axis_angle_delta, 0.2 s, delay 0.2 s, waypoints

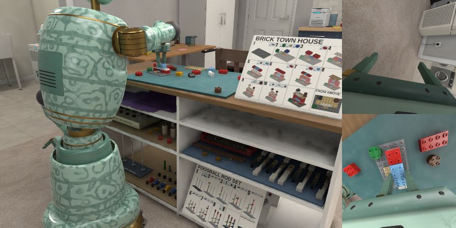R 623 22 849, 0 -2 -100, 97 -24 0, 30. L 18 392 361, -43 63 -64, -5 70 72, 110. Base. Camera -648 -1021 1148, 74 57 -36, 60 -80 -1

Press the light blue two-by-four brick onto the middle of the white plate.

right position: -0.1 -0.1 -2.0; rotation: 0.99 0.06 -0.10 0.5; gripper: 0.1
left position: 0.1 0.0 0.0; rotation: 0.49 0.81 0.32 0.6
base: 0.0 0.0 0.0
